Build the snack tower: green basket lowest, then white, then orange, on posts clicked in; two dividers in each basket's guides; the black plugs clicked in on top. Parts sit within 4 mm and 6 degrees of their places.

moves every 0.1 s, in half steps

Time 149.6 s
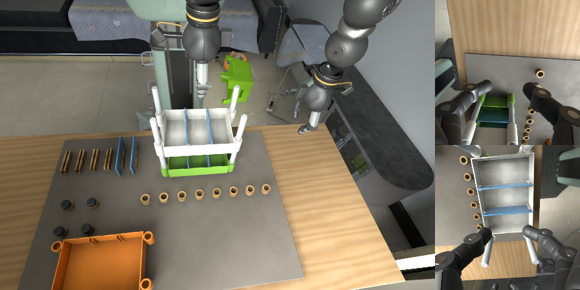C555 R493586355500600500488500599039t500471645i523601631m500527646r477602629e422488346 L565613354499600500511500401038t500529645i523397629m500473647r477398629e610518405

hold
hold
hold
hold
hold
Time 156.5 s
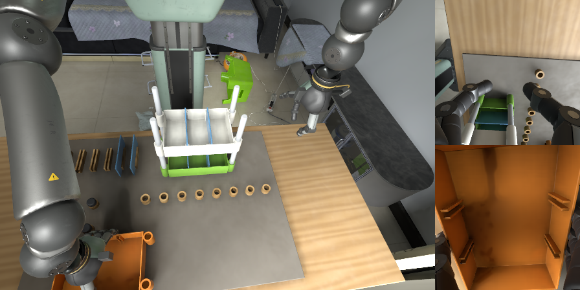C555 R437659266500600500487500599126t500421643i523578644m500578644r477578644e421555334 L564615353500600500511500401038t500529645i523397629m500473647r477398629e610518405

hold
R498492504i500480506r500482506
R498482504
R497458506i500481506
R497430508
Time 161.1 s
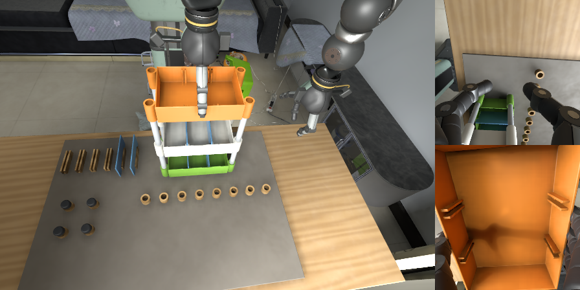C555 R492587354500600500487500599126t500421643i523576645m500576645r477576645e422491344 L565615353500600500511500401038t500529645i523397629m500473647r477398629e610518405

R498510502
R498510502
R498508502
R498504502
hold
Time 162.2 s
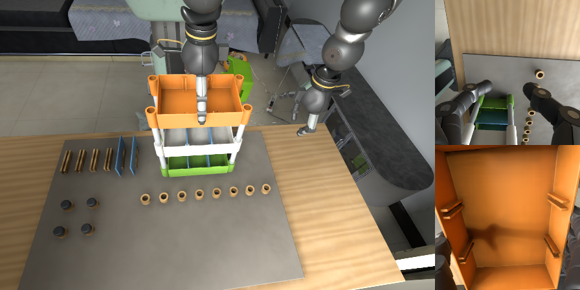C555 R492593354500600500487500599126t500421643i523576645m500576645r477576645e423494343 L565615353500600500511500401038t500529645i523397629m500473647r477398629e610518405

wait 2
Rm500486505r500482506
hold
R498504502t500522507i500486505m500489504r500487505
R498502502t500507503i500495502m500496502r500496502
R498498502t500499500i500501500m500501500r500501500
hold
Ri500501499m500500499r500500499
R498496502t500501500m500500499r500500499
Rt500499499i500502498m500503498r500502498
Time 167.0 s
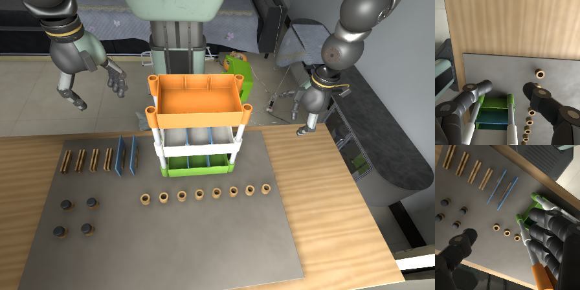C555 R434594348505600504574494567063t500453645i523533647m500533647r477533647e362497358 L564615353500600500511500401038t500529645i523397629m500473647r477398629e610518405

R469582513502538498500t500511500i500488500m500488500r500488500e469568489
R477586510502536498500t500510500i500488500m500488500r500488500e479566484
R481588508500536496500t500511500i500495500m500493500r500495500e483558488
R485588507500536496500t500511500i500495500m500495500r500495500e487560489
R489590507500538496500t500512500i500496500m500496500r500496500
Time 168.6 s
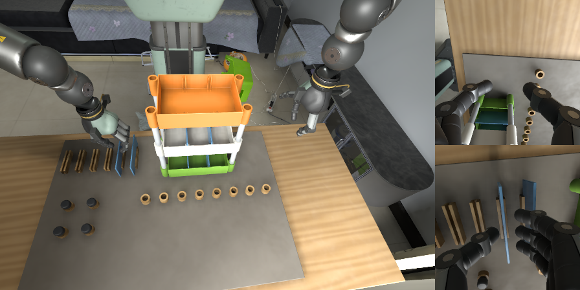C555 R428648350512599501599488512020t500480645i523518647m500518647r477518646e355539353 L564615353500600500511500401038t500529645i523397629m500473647r477398629e610518405

R498518504500498500500t500501500i500498500m500498500r500498500
R498538504t500504500i500495500m500495500r500495500
R498542502
R500534502t500504500i500495500m500495500r500495500
R500524502t500504500i500495500m500495500r500495500e504522500
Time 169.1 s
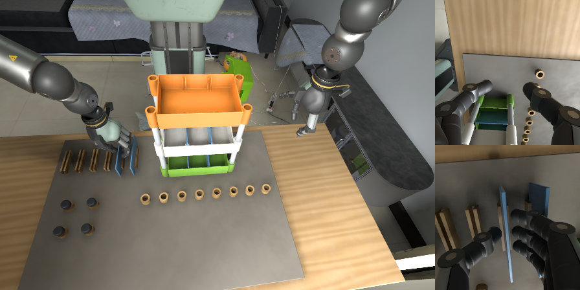C555 R428656350512599502598488512012t500484645i523513647m500513647r477513647e356544352 L564615353500600500511500401038t500529645i523397629m500473647r477398629e610518405

R500512502t500504500i500495500m500495500r500495500e497522506
R498504502t500504500i500495500m500495500r500495500
Rt500504500i500495500m500495500r500495500
Rt500504500i500495500m500495500r500495500
R500500502t500500501i500499500m500499500r500499500
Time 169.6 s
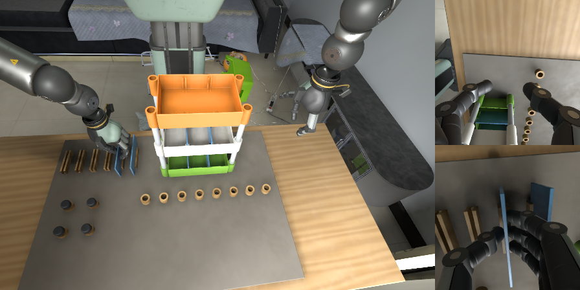C555 R428658350512599502598488512002t500488645i523507647m500507647r477507647e355546353 L564615353500600500511500401038t500529645i523397629m500473647r477398629e610518405

Rt500506497i500497498m500497498r500497498
R500498502t500512494i500494497m500494497r500495497
R500492502t500517491i500492496m500492496r500492496
R500482502t500515492
R500474502t500515493r500492497
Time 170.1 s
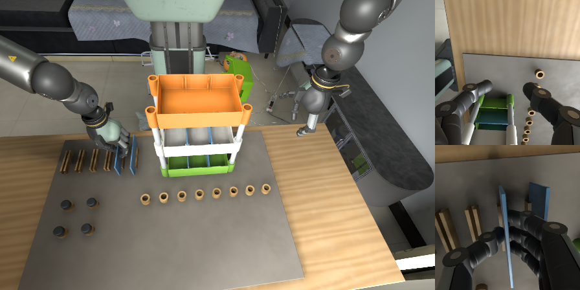C555 R428656350512599502598488512000t500490644i523506646m500506646r477506646e355546353 L564615353500600500511500401038t500529645i523397629m500473647r477398629e610518405

R500462502i500492497m500492497
R500438500
R502414498
R504400498498500500500e493442505
R506394499
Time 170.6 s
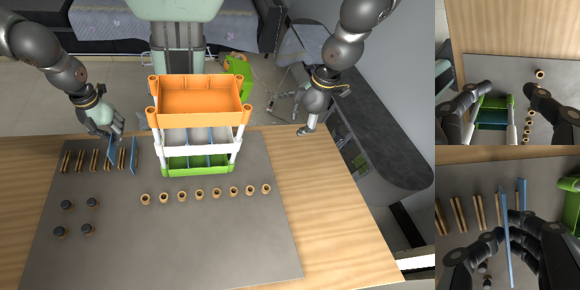C555 R428635350513599500598487513000t500489644i523506646m500506646r477506646e352536355 L564615353500600500511500401038t500529645i523397629m500473647r477398629e610518405

R511392495
R515394493500500500500e506432503
R521396490e514428499
R527396487500500500500e518434498
R534398481500500500500e523442494
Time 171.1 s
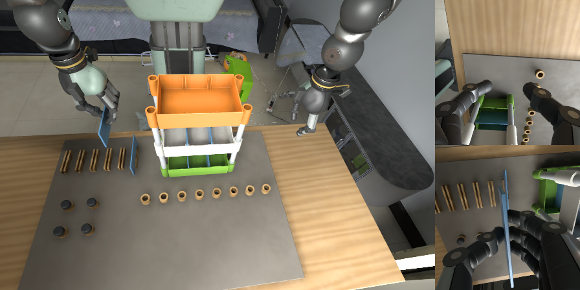C555 R433609347513599500598487513000t500489644i523506646m500506646r477506646e353518357 L564615353500600500511500401038t500529645i523397629m500473647r477398629e610518405

R540404478e531440491
R549410473498500500500e539436488
R555416467e550438485
R566424464e560442480
R574434463500500498500e570436487
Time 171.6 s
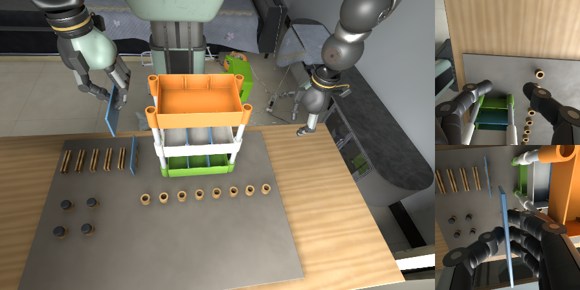C555 R447586339513599499598487513000t500489644i523506646m500506646r477506646e366501353 L564615353500600500511500401038t500529645i523397629m500473647r477398629e610518405

R580434468498500498500e575436489
R579432477e573448489
R579432496e571458491
R578430508498500498500e571460497
R576430521e568460505
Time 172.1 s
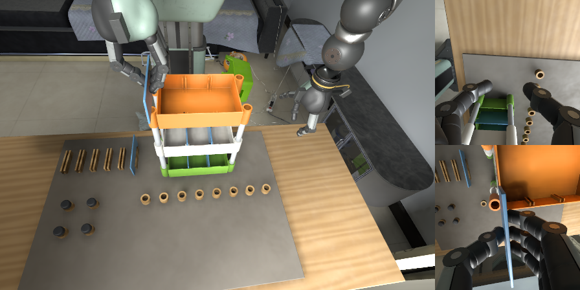C555 R469568334514599498598487513000t500489644i523506646m500506646r477506646e386487351 L565615353500600500511500401038t500529645i523397629m500473647r477398629e610518405

R573432535498500498500e565458512
R570436547e560446528
R567442555498500498500e557448532
R568458565
R570480567498500498500
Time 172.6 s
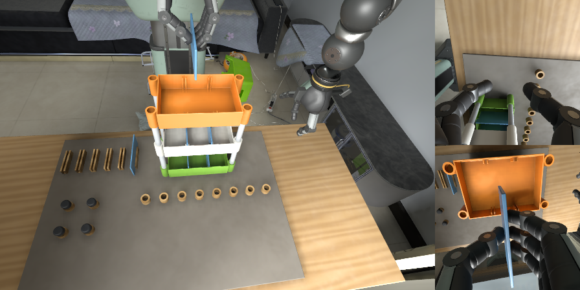C555 R491551349515599496598486513000t500489644i523506646m500506646r477506646e402474358 L565615353500600500511500401038t500529645i523397629m500473647r477398629e610518405

R559524558
R544564544498498500500
R526586527e543532470
R511590515498500498500e529536469
R501572508e519532474
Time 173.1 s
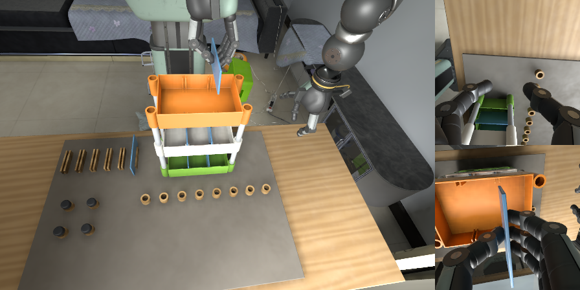C555 R500571358515599495598486514000t500489644i523506646m500506646r477506646e416479352 L565615353500600500511500401038t500529645i523397629m500473647r477398629e610518404

R498542504e510520483
R498520504
hold
hold
hold
R496498502
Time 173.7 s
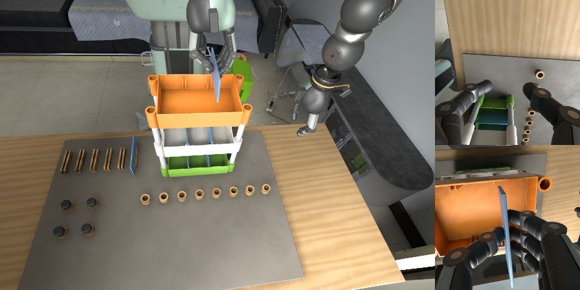C555 R501574358515599495598485514000t500489644i523506646m500506646r477506646e418482350 L565615353500600500511500401038t500529645i523397629m500473647r477398629e610518405

hold
R496498502
R496498502
hold
hold
R496508502
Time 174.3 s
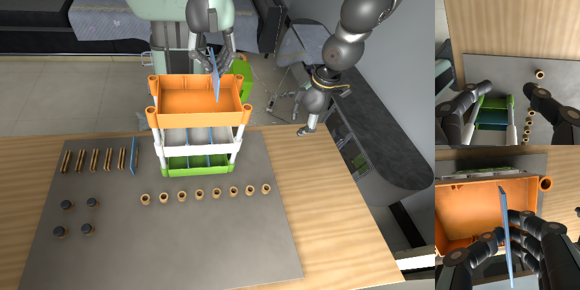C555 R500575358515599495598485514000t500489644i523506646m500506646r477506646e417482350 L565615353500600500511500401038t500529645i523397629m500473647r477398629e610518405

R496518500500502498500
R496522500
R496522502
R497520506
R497520508500500500500
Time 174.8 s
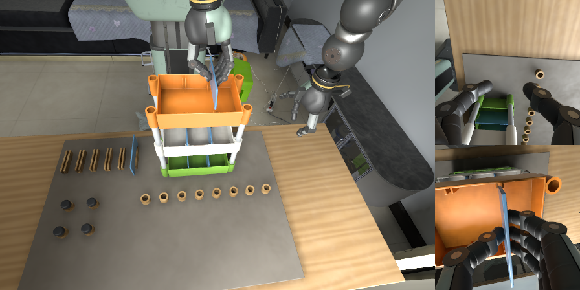C555 R500580358516599495598485513000t500489644i523506646m500506646r477506646e418485348 L564615353500600500511500401038t500529645i523397629m500473647r477398629e610518405

R498518504508500501500
R498516496514500501500
hold
R496504500
R496500504500500500500
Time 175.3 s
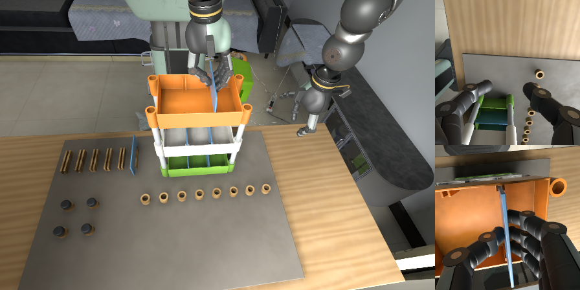C555 R500584357515599501598485512000t500489644i523506646m500506646r477506646e418489345 L564615353500600500511500401038t500529645i523397629m500473647r477398629e610518405

R498498504
R498500502
R498514500
R498530500
R498534502e511514493
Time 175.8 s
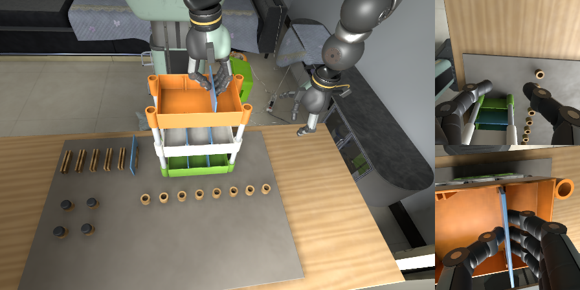C555 R500588357515599502598485512000t500489644i523506646m500506646r477506646e419491344 L564615353500600500511500401038t500529645i523397629m500473647r477398629e610518405

R496530502
R496520502
R498512504
R498506502
hold
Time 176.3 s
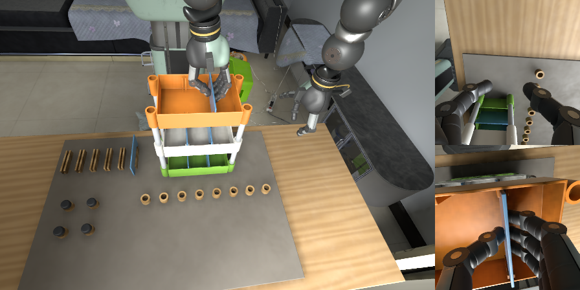C555 R500592357515599502598485512000t500490644i523506646m500506646r477506646e420493343 L564615353500600500511500401038t500529645i523397629m500473647r477398629e610518405

hold
R496500502t500511495i500494497m500493497r500494497
R496498502t500504498i500498499m500498499r500498499
Rt500499500i500501500m500501500r500501500
R498498502
Rt500499500i500501500m500501500r500501500
R498496504t500499500i500501500m500501500r500501500
R498490504t500497500i500503500m500503500r500503500
R498480502t500492500i500508500m500508500r500508500
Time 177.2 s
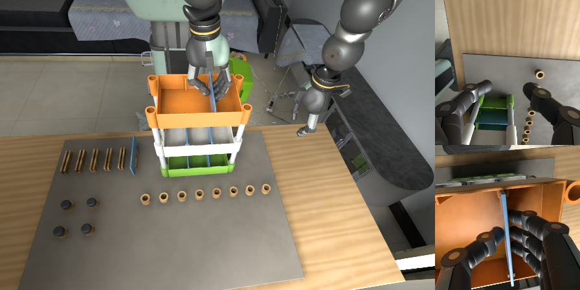C555 R500591357515599502598485512004t500487644i523508647m500509647r477509647e420493343 L565615353500600500511500401038t500529645i523397629m500473647r477398629e610518405

R498456502t500492500i500510500m500509500r500509500
R494432499i500508500
R479420484t500498500
R461422466m500502500r500502500e450464523
R443450444e440478516
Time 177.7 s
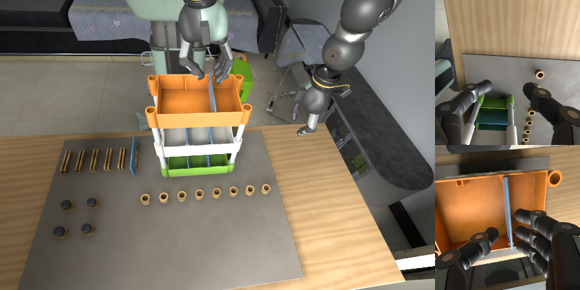C555 R497577355515599501598485512020t500480644i523518647m500517647r477517647e411485348 L565615353500600500511500401038t500529645i523397629m500473647r477398629e610518405

R431482429e435498506
R423508428e436514500
R418520436500500502500e436518500
R410526455e431520503
R402528478e421522508
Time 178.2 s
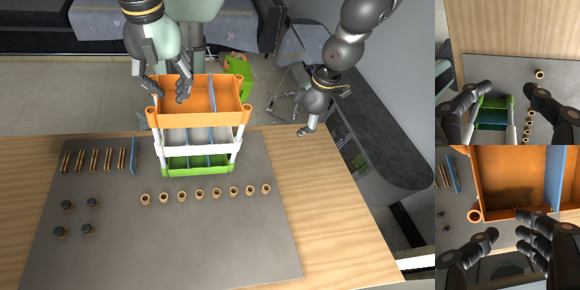C555 R475576335515599502598485512020t500480644i523518647m500518647r477518647e392487349 L565615353500600500511500401038t500529645i523397629m500473647r477398629e610518405

R399528506e416522516
R401530531500500502500e415522524
R409538547e421526525
R421548553e432532520
R437566548e451542507
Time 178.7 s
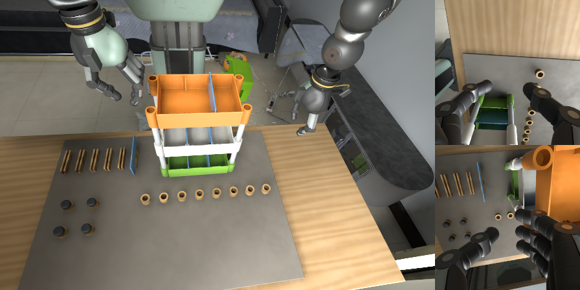C555 R450586343514599501598486512020t500480644i523518647m500518647r477518647e369494355 L564615353500600500511500401038t500529645i523397629m500473647r477398629e610518405

R450584539e466548497
R463594527e483554484
R472602521500500502500e495558473
R478604516e505562470
R483606514e509566471
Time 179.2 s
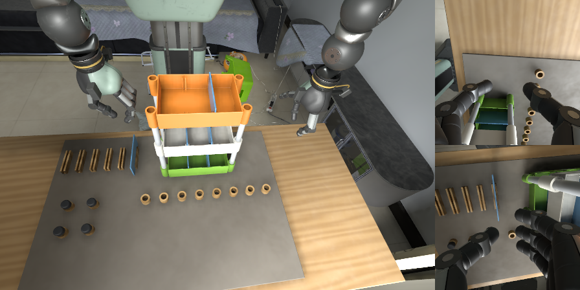C555 R441612350513599502598487512020t500480644i523518647m500518647r477518647e364509351 L564615353500600500511500401038t500529645i523397629m500473647r477398629e610518405

R487608511e503584472
R491604507500500500500e502594476
R491606507
R493598505498500502500
R496576504e507564491
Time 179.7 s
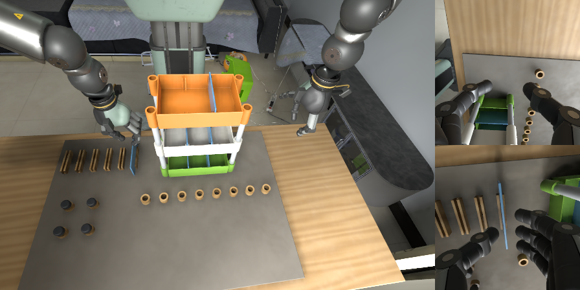C555 R438642352512599502599488512020t500480644i523518647m500518647r477518647e366532344 L564615353500600500511500401038t500529645i523397629m500473647r477398629e610518405

R500546502e494552499
R500522502
hold
hold
hold
hold
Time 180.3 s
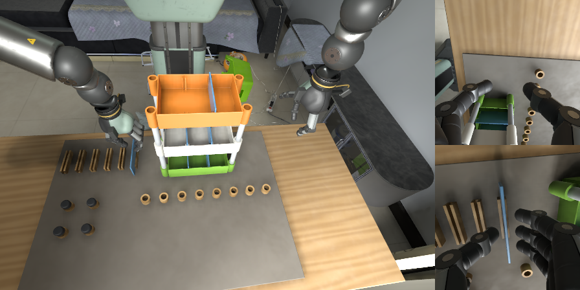C555 R438648352512599501599488512020t500480644i523518647m500518647r477518647e366539344 L564615353500600500511500401038t500529645i523397629m500473647r477398629e610518405

hold
R500500502
R502500502
hold
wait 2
R500518502t500502501i500496500m500496500r500496500
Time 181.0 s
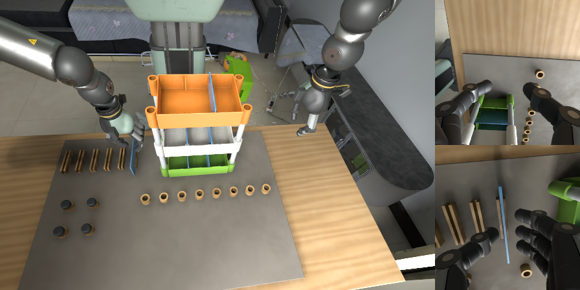C555 R439648352512599501599488512020t500480644i523518647m500518647r477518647e366539344 L564615353500600500511500401038t500529645i523397629m500473647r477398629e610518405

R500536504t500504501i500495500m500495500r500495500
R498542504t500504500i500495500m500495500r500495500
R498536502t500505500i500495500m500494500r500494500
R500524502t500506500i500495500m500494500r500494500
R498512502i500495500m500494500r500494500
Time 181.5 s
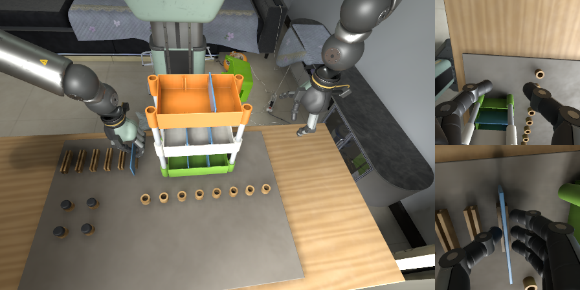C555 R439657352512599501599488512010t500484645i523512647m500512647r477512647e368545344 L564615353500600500511500401038t500529645i523397629m500473647r477398629e610518405

R498504502t500505500i500495500m500494500r500494500
Rt500506500i500494500m500495500r500495500
Rt500503499i500499499m500498499r500498499
Rt500509495i500497497m500495497r500496497
Rt500515492i500494496m500492496r500492496
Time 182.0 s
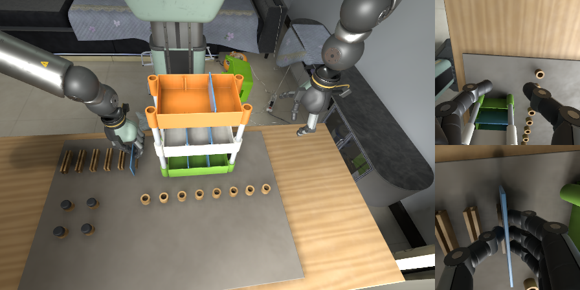C555 R439658352512599501599488512000t500489645i523507646m500507647r477507647e368546344 L564615353500600500511500401038t500529645i523397629m500473647r477398629e610518405

R500498502t500516492i500492497m500491496r500491496
R500490502m500491496
R500480502
R500470502
R500458502
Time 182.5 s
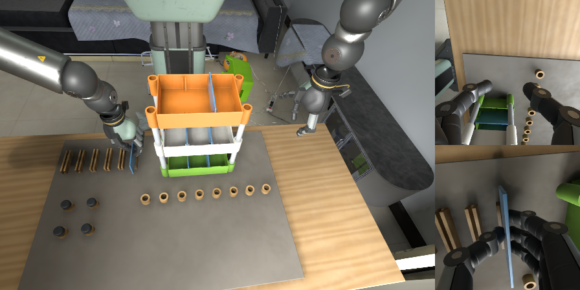C555 R439654352512599501599488512000t500490644i523507646m500506647r477506646e367544344 L564615353500600500511500401038t500529645i523397629m500473647r477398629e610518405

R500432500e492454501
R500406500e487436505 Le498498496
R502392500498500498500e487426511
R504390498
R504390496
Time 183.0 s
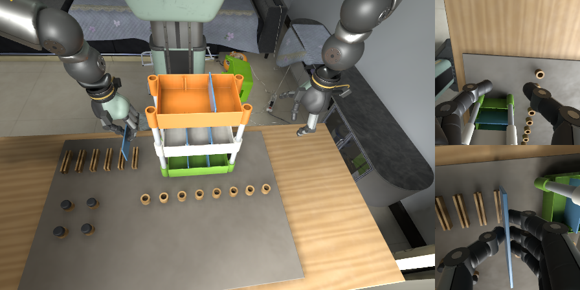C555 R440630351513599500598487512000t500490644i523507646m500506647r477506646e363527347 L564615353500600500511500401038t500529645i523397629m500473647r477398629e610518405

R507390495500500500500
R511392491
R513390485498500500500e502430520
R518390482e506430521
R524392478e513438515
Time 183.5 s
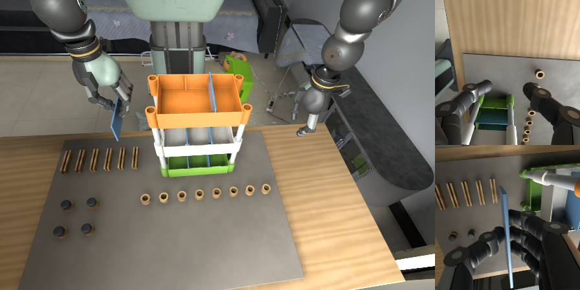C555 R443600348514599498598487512000t500490644i523507646m500506647r477506646e362509353 L564615353500600500511500401038t500529645i523397629m500473647r477398629e610518405

R533402467500498500500e525446506
R544410456e534450497
R557424449498500498500e553454489
R567434448e567442492
R573436469e575440495
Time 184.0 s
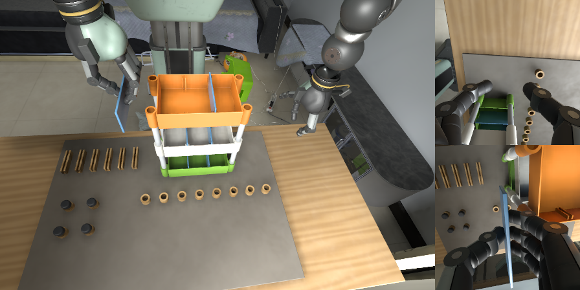C555 R456578336514599498598486513000t500490644i523507646m500506647r477506646e373494352 L564615353500600500511500401038t500529645i523397629m500473647r477398629e610518405

R579430494498500500500e575448497
R576434529496500498500e564458502
R569440557
R561456576
R554480582498500500500
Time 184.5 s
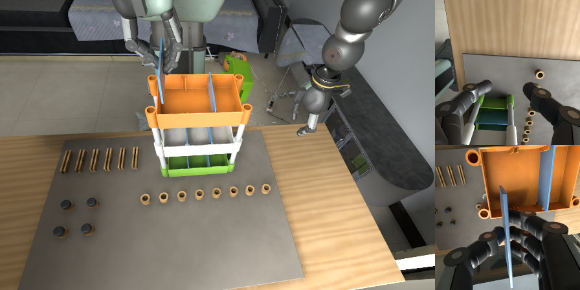C555 R476561345515599496598486513000t500490644i523507646m500506647r477506646e390482354 L565615353500600500511500401038t500529645i523397629m500473647r477398629e610518405

R542526566
R531564549498500498500e543518476
R516568526e527524474
R501548510
R496522504
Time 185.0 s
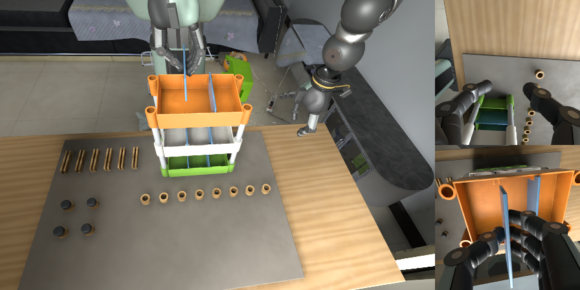C555 R484573355515599495598486513000t500490644i523507646m500506647r477506646e400485349 L565615353500600500511500401038t500529645i523397629m500473647r477398629e610518405

hold
hold
hold
R498508502500498500500
R496518500502496502500
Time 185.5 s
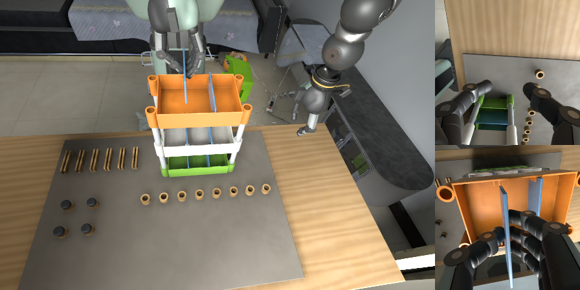C555 R484575356516599495598485513000t500490644i523507646m500506647r477506646e400486348 L565615353500600500511500401038t500529645i523397629m500473647r477398629e610518405

R494522499
R496522502
R497520508
R497518508
R498518502508500501500
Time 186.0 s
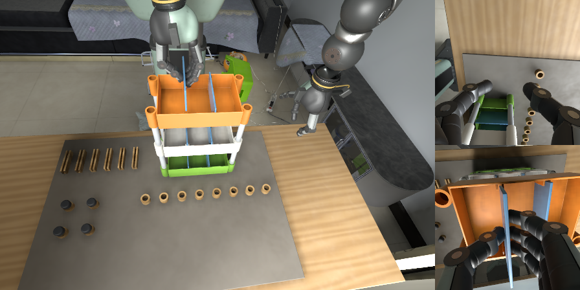C555 R483581356515599496598486515000t500490644i523507646m500506647r477506646e402489346 L564615353500600500511500401038t500529645i523397629m500473647r477398629e610518405

R498518496514500501500
R496510496510500499500
hold
hold
hold
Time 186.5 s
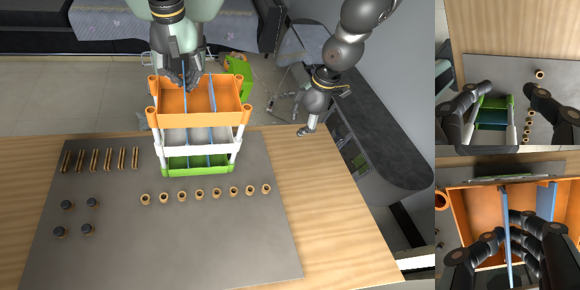C555 R483584355514599503598485514000t500490644i523507646m500506647r477506646e401492344 L564615353500600500511500401038t500529645i523397629m500473647r477398629e610518405

hold
hold
R498516500
R498532500
R498536502500500502500e511514489
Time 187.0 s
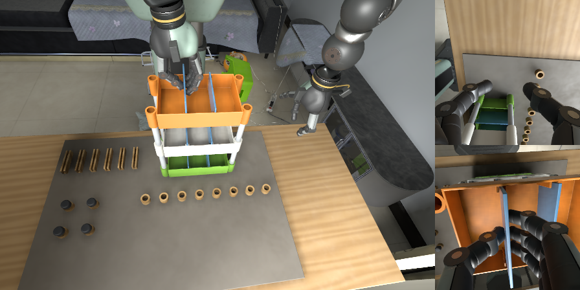C555 R483587355514599503598485514000t500490644i523507646m500506647r477506646e402494342 L564615353500600500511500401038t500529645i523397629m500473647r477398629e610518405

R498530502e513510493
R498520504
R498512504
hold
hold
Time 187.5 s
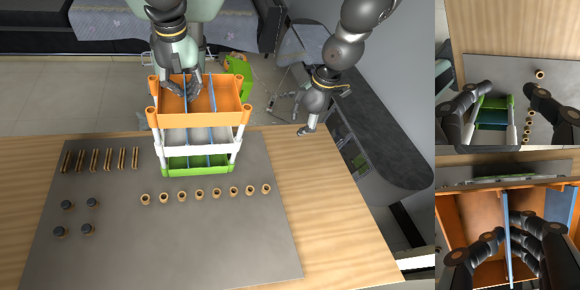C555 R484592355514599503598486514000t500490644i523507646m500506646r477506646e404496341 L564615353500600500511500401038t500529645i523397629m500473647r477398629e610518405

hold
Rt500512495i500495498m500493497r500494498
R498498502t500504498i500498499m500497499r500498499
Rt500499500i500501500m500501500r500501500
hold
R496498502t500499500i500501500m500501500r500501500
R498496502i500501500m500501500r500501500
R498490502t500497500i500503500m500503500r500503500
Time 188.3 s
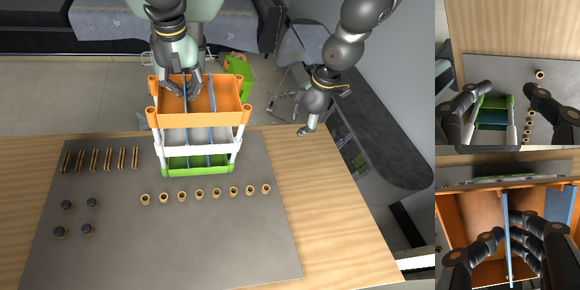C555 R484592355514599503598486514003t500487645i523509647m500508647r477508647e404496341 L564615353500600500511500401038t500529645i523397629m500473647r477398629e610518405

R498484502t500493500i500507500m500508500r500508500
R498468502t500491500i500509500m500509500r500509500
R498454502t500494500r500508500
R494456501500490502500t500498500
R492464497499478506500
